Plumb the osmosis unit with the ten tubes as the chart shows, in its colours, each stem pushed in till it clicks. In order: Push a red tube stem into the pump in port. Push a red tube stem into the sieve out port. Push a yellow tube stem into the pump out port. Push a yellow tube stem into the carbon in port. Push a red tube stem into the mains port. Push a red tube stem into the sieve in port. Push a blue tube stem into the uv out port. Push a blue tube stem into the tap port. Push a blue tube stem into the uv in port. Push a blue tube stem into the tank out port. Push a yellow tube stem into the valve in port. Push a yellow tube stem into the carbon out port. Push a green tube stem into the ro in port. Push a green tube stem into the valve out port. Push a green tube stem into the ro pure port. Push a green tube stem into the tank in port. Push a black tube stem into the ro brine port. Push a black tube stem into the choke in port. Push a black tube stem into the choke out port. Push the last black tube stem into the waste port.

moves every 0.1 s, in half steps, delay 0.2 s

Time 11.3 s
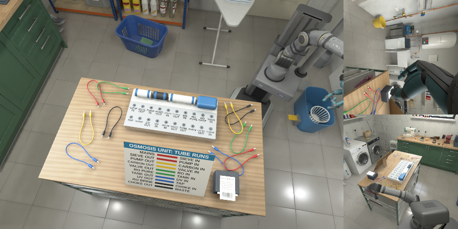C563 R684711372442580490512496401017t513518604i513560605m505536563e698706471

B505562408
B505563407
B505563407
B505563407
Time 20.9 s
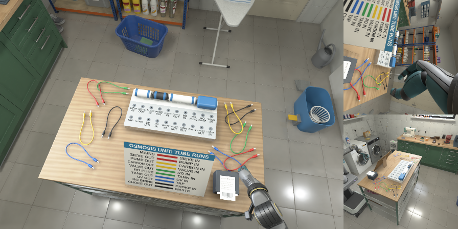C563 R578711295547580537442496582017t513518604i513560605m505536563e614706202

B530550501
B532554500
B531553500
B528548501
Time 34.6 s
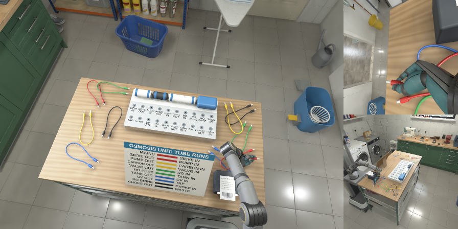C563 R617785329593525527491587452003t514529605i513550606m505538553e584724258

R478486481552542515500t501514495i502486495
R476484481549542516500t500516495i502483494
R476484481548544516500t501514496i503485495
R476482481547546517500t501516495i503483494
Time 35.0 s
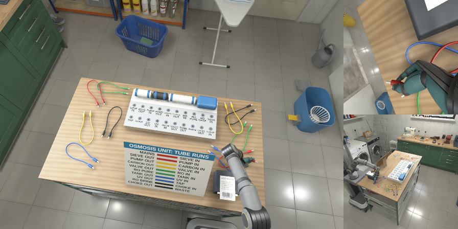C563 R613783325596527512475596487002t513529605i513550606m505538553e583719252

R477482479545546517500t502518493i503481492
R474478480547546517500t502516494i502483493
R474476480545548517500t503519493i504481492
R474474482545548517500t503521492i504479491
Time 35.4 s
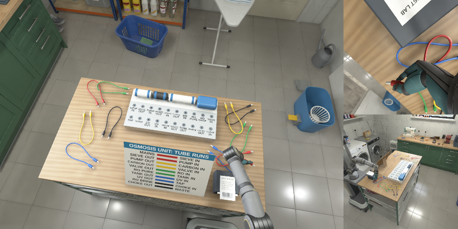C563 R609780321593535494467592522002t512529605i513550606m505538553e583715246

R475470485543550518500t503519493i504481492
R476464491543548518500t502513496i502487496
R480458498543550518500
R483454508543550518500
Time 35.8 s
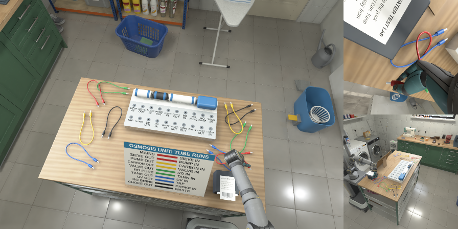C563 R604776318585549479470577556002t511529605i513549606m505538553e583711240

R489452516543550518500
R494452521541550518500
R499454527541550518500
R503454532541550516500
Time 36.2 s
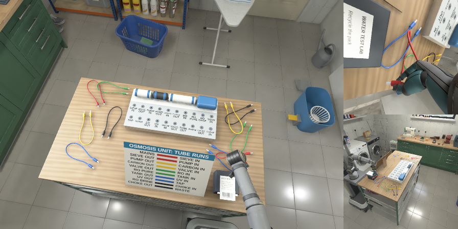C563 R600768319571564470483557581003t511529605i513550606m505538553e583709236

R507456535543550516500
R508456538543550518500
R510458538543550518500
R513458541543548518500
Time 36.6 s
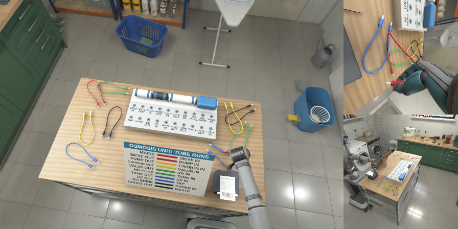C563 R600761324553579469506533594003t511529605i513550606m505538553e583710237

R515458542543548516500
R517458544543548516500
R517460544545548517500
R517460544545546519500
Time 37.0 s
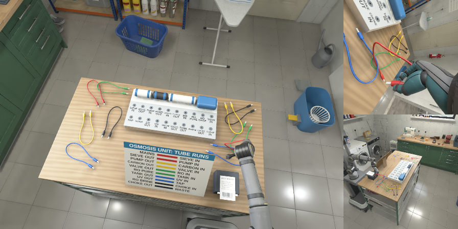C563 R601754332535591477533511594003t511529605i513550606m505538553e583711239

R517456542547546517500t503514495i503485494
R518452540547544517500
R516450538549544518500t503517494i503483493
R517446534549542518500t503519493i502481492
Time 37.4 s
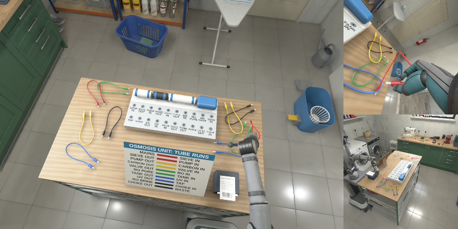C563 R603747340520598495558492581002t511529605i514550606m505538553e582712242

R517442530549542518500t504521492i503479491
R518438526551542519500t504523491i500477490
R517436521553540519500t507524490i499475488
R516434517553538517500
